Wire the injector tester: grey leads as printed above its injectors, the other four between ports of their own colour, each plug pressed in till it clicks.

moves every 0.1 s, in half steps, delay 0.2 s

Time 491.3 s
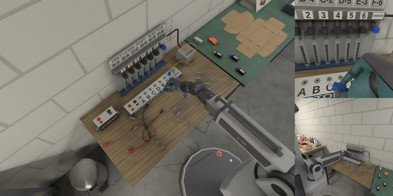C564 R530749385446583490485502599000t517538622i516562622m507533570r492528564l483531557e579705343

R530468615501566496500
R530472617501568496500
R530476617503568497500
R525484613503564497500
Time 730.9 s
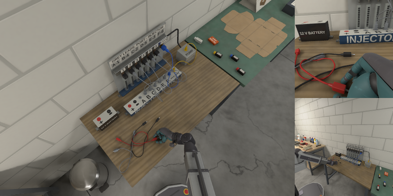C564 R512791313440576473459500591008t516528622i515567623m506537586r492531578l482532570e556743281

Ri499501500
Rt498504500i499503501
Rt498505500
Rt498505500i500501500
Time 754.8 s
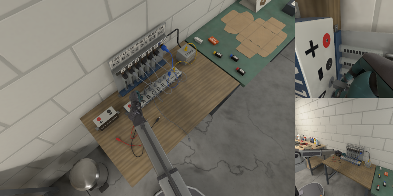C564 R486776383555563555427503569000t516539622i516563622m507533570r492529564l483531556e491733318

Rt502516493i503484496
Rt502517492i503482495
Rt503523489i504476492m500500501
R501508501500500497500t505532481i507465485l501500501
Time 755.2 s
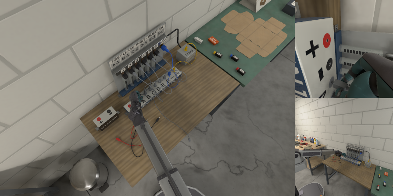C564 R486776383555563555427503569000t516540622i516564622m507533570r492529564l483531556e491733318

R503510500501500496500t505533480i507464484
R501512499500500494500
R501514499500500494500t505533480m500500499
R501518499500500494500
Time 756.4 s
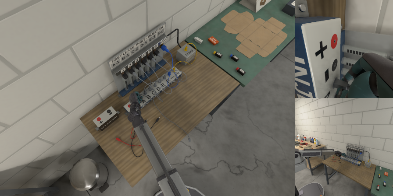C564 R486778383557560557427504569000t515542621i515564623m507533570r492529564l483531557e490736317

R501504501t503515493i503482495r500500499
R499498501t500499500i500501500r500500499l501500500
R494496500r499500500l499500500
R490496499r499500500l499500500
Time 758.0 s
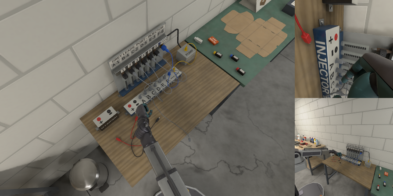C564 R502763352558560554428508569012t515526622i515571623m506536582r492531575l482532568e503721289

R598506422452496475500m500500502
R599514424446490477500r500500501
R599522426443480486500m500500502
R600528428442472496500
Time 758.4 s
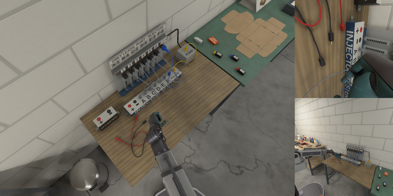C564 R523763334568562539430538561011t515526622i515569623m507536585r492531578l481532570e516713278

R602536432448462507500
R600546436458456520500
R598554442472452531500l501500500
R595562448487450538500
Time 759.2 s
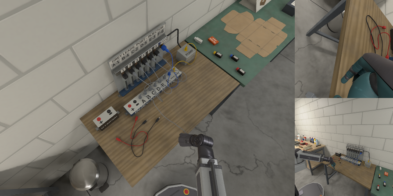C564 R561784308526588541406532491011t515526622i515569623m507536586r491531578l482532570e567719271

R540582492527484516500
R524570501513494507500
R511554506
R504538507
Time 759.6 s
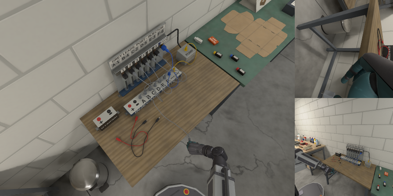C564 R571801304502579561403517481011t515526622i515569623m507536586r491531578l482532570e588740262

R500518506
R499506504
hold
R499500501
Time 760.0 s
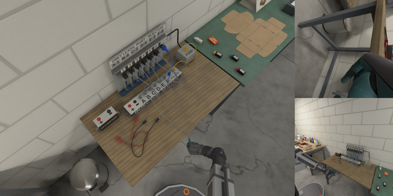C564 R572808305502579562403517481011t515526622i515569623m507536586r491531578l482532570e590748263

hold
hold
hold
R497500503
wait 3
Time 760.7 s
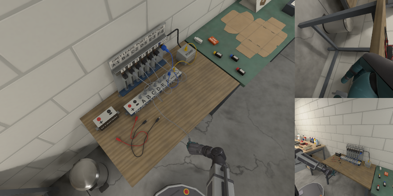C564 R572808305502579562403517481011t515526622i515569623m507536586r491531578l482532570e590747263

R497504514503500497500t500501500
R494506528504500499500i500499500
R494508534504502499500
R494506531i500498500
R494504523501500499500t500505499i500498500r500500499
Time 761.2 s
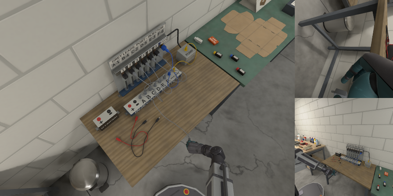C564 R571809308502578563403518481011t515527622i515569623m507536586r491531578l482532570e589748265

R496502516t502516495i502486497m500499497r500499496l501500498
Rt500499500i500501500m500500501r500500499l501500500
R499500504t500503499i500497499m499500500
Rt501509497i501490498m500499496r500499496l501499497
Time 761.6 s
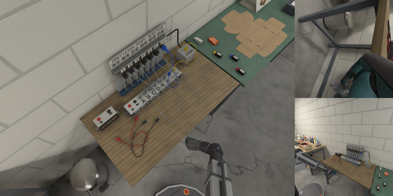C564 R570810313503577564404519482003t515532621i516565622m507536586r491531577l482532570e588749269

Rt502516494i502484496m500498496l502499496
Rt499496502i499508501m500501502r500500501l500501502
Rt500502500i500501500m500501502r500500501l500501502
Rt500508497i501493498m500499497r500500497l501500498
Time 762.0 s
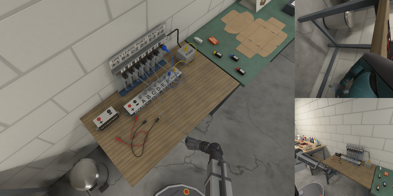C564 R570810313503577564404519482000t516536620i516560622m506535583r492530574l482531567e588749270

Rt502516494i503484496m500498496r500499496
Rt502515494m500498496r500499496
Ri502486496m500499496r500499496l502500496
Ri502485496m500499496r500499496
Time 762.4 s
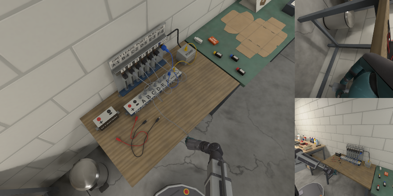C564 R570810313503577564404519482000t515537620i516561622m506534582r492530573l482531566e588749270

R501490499m501499496r500499496l501500496
R503476497t502515494i502484495m501499496r500499496l500500496
R500458494504500499500i502483495m500499496r500499496
R496442493t502516494m500499496r500500496l500500497
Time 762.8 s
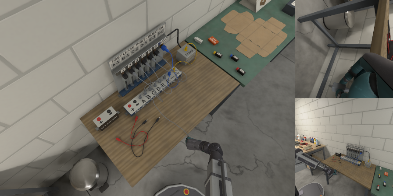C564 R571809313503577564404519482000t516538620i517562622m506533578r492529570l483531561e588749269

R490422496499504501500m500499496r500500496
R483404503490512504500
R470392513477524506500m500500497r500500497
R458388525467534507500
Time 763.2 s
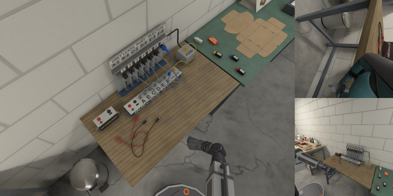C564 R570797312504576565403520483000t515538620i517562622m507532573r492529565l483531557e587738266

R448398538466546506500
R443414548472554503500
R442430552479560504500
R443440551484562507500
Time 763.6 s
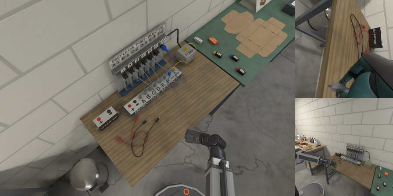C564 R563775316515588546401515503000t515538620i517562622m507532570r492528564l483531557e578717272

R445448549484562510500t504515494
R449454548486562511500
R450458547489562514500
R452460545490562516500
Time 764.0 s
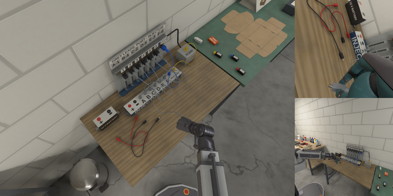C564 R553762324526593526409515539000t515538620i517562622m507532570r492528564l483531557e563705280

R453462544492562517500
R455464542494562517500
R455466542496562518500
R453470541499560518500
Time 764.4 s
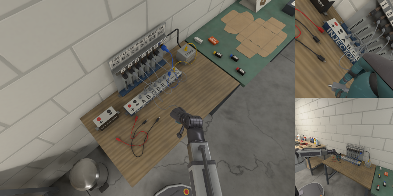C564 R542753334523597504438512577000t516538620i517562622m507532570r492528564l483531557e552697288

R453472541503560520500
R452472540504562521500
R449474540507560524500
R446476540510560524500
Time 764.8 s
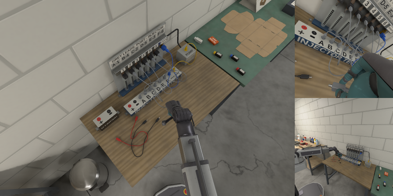C564 R531746342510599496476507597000t516538620i517562622m507532570r492528564l483531557e541692294

R446480540511558525500
R443484542513558527500
R438488545514556528500
R434490549517556528500
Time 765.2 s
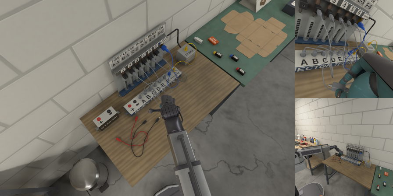C564 R521741350494600500514501599000t516538620i517562622m507532570r492528564l483531557e529690298

R429494554520554531500
R424498557521552533500
R419502561521546530500
R421506562518538527500
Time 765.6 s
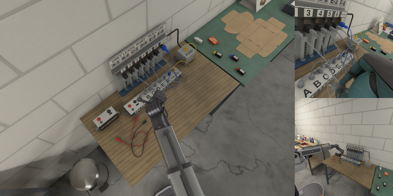C564 R505738362475595520556497583000t516538620i517562622m507532570r492528564l483531557e514691303

R431508555511520517500
R445506547
R459504535
R473502524
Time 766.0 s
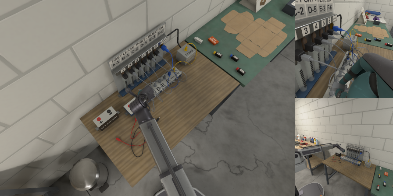C564 R489739375466586539576500565000t516538620i517562622m507532570r492528564l483531557e497696312

R487500513
R496500504501498501500
Rt503516493
hold
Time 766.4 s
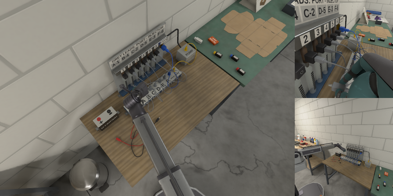C564 R482740380466586539576500565000t516538620i517562622m507532570r492528564l483531557e491696318

hold
hold
R503498500
hold
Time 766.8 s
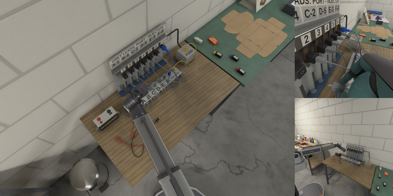C564 R482740380465585539575500566000t517538620i517562622m507532570r492528564l483531557e492697317

hold
R501500501
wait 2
B504501500
B515503500
B527506500
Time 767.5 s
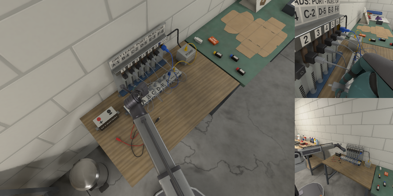C564 R482740380465585539575500566000t517538620i517562622m507532570r492528564l483531557e492696317

R496508507499500499500 B532507500
B525505500
B512502500
hold
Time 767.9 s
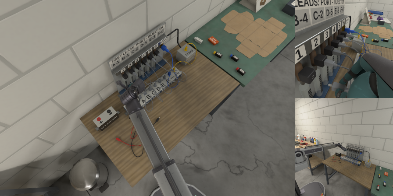C564 R476740387465585539575500566000t517538620i517562622m507532570r492528564l483531557e486697325

hold
hold
R499502504
hold
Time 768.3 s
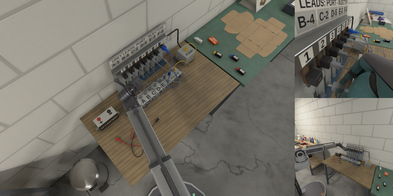C564 R474739389466585539575500566000t517538620i517562622m507532570r492528564l483531557e484696327

hold
hold
hold
hold
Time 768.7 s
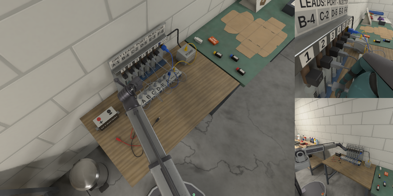C564 R474740389466585539575500566000t517538620i517562622m507532570r492528564l483531557e484697327

hold
hold
hold
R494500506500508500500
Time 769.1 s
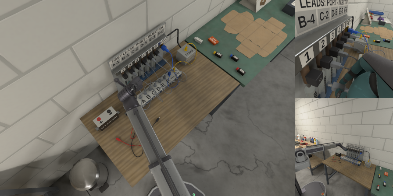C564 R474740389466585539575500566000t517538620i517562622m507532570r492528564l483531557e484696327

R489498511501514501500
R484498513501518501500
R487498513501518501500
R489498511
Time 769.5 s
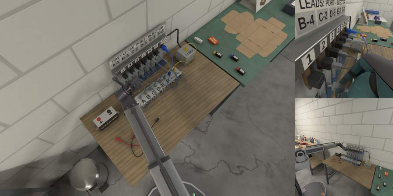C564 R473740390467585541578500562000t517538620i517562622m507532570r492528564l483531557e481697328

R494498508
R496500507
R496500507
R493502507
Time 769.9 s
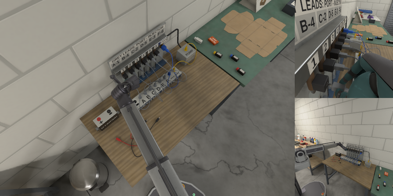C564 R471739393470585544583500556000t517538620i517562622m507532570r492528564l483531557e476696331

R493502507
R494502506
Rt505515493
hold
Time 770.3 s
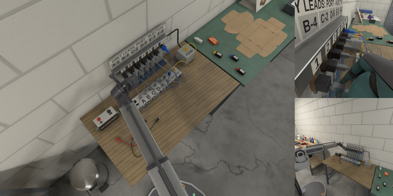C564 R470739394470585544583500556000t516539620i517562622m507532570r492528564l483531557e475697332

hold
R494502506t505524488i504473490l501500501
R493502507500498500500t505528484i505468486
R492504508500496500500t506531483i507466485
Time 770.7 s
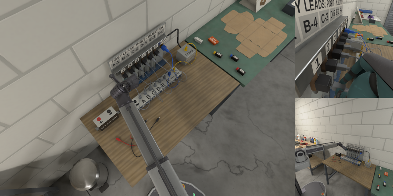C564 R469739394470585544583500556000t517539620i517562622m507532570r492528564l483531557e475697332

R490504510500496500500t506531483
R489504511500496500500i507465484
R487504513
R486504514
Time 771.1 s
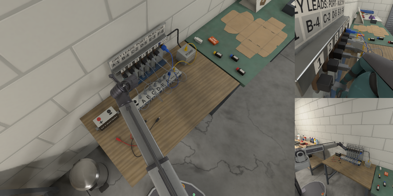C564 R469739394470585544582500557000t515540620i516562622m507532570r492528564l483531557e475697332

hold
R486504511t506530483l501500500
hold
hold
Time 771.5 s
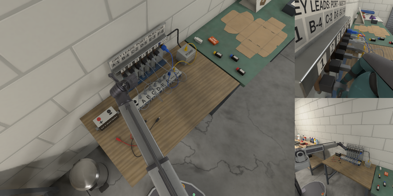C564 R468739395470585544582500557000t514541620i516563622m507532570r492528564l483531557e474697333

hold
R492508506
R490510507
R490506507
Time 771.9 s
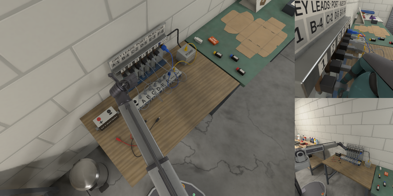C564 R468739396470585544582500557000t513542619i516563622m507532570r492528564l483531556e474697334

R487502507
R487504507
R487508507
hold
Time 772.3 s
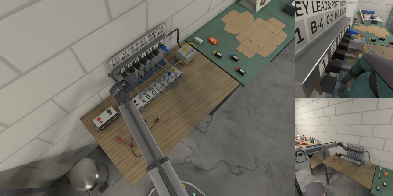C564 R468739396470585544582500557000t512542619i516564622m507532570r492528564l483531556e474697334

hold
R497504503t505515493i503480494
R504500499t501500500i500499500r500500501l500500501
R506498500t499500500i500501500r500500501l500500501
R507492501t499500500r500500499l501500500
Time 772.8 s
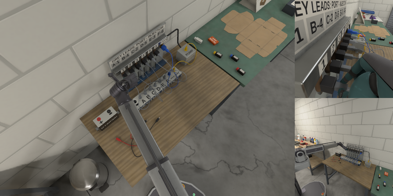C564 R468739396469585544582500558000t513541620i515564622m507532570r492528564l483531556e474697334

R507482501t499500499i500501500r500500499l500500499
R508474497t500500499
R516468484t501497499i500504500m500500501r500500501l500500501
R525466466500500503500t502489501i500506500m500500506r499500503l500500506
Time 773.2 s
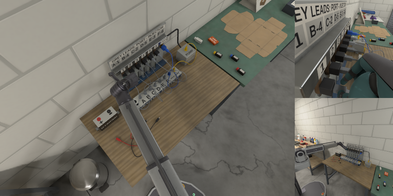C564 R469736396469585544581500558000t511539620i515566623m507532570r493528564l483531556e475695333

R541474442503502511500t503489502i500504500m500502511r499501509l500501510
R554488421503508520500t502491502m500502508r499501507l500500506
R562504407501514524500i500499500r500501505l500501508
R564514400497518525500m499501503r500501503l500501506
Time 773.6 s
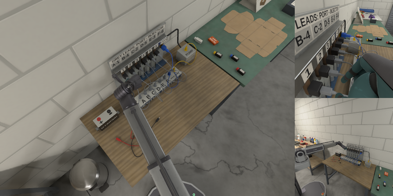C564 R475730387465582545582503557007t514530621i515570623m507533578r492529570l482531562e481689326

R561526397492524525500t501499500m499501503r500501503l500501506
R558534397486528525500r499501503l500501502
R554542398482534524500m500501503r499501502l500501502
R550548400479540524500m500501503r500501502l500501502
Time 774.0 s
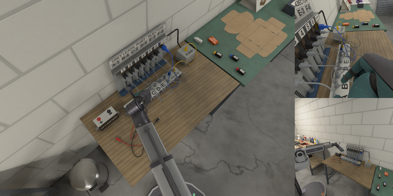C564 R488733365457576549587521544010t515527622i515569623m506534582r492530576l482532569e495690306

R538556408475546520500m500501503
R527564417469550514500m500501503
R514566432466552508500
R501564448462554504500
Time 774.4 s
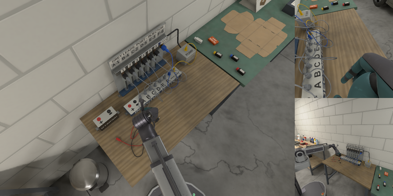C564 R498744345460577550591540512011t515527622i515569623m506535585r492531578l482532570e503694291

R490564465460554497500
R479564479460550492500
R467566493460548486500
R462566504459548482500
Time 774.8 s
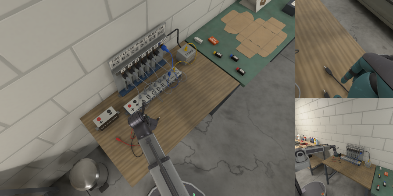C564 R498757334477588542586539467011t515527622i515569623m506536587r492531578l482533571e497700295

R459562516460542480500
R456560521463536480500
R460556523470526482500
R469550520479516487500
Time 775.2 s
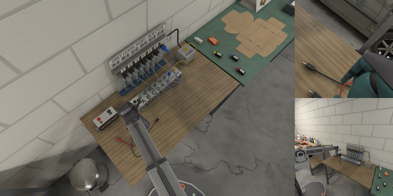C564 R492771333499598521573515434011t515526622i515569623m506536587r492531578l482533571e483711315

R482540516
R490530510496502499500
R496518504
R499508501500500500500
